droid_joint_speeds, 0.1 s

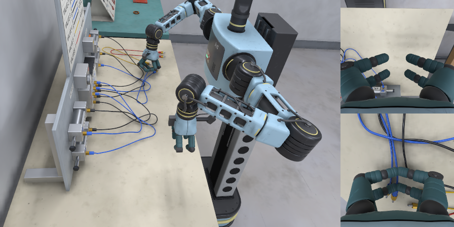R joints 99 94 -123 129 78 -61 66, 342 -321 19, 10 16 -98, 86 -50 0, 0, tips 19 -3 108, 19 5 110, -19 4 109, -19 -6 108. L joints 94 105 -81 136 99 -100 -58, 295 373 191, 0 0 -100, 1 100 0, 28, tips 19 22 109, 19 -22 109, -19 -22 109, -19 22 109. Torso joints 686. Base. Camera 475 963 842, -17 -74 -65, -99 13 11

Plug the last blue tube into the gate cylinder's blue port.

[0.06, 0.06, 0.17, 0.03, 0.15, -0.20, -0.06, 1.00, 0.000, 0.000, 0.000, 0.000, 0.000, 0.000, 0.000, 0.000, 0.000, 0.000, 0.000, 0.000, 0.00, 0.00, 0.00, 0.00, 0.00, 0.00, 0.00, 0.75, 0.000, 0.000, 0.000, 0.000, 0.000, 0.000, 0.000, 0.000, 0.000, 0.000, 0.000, 0.000, 0.000, 0.000, 0.000, 0.00]
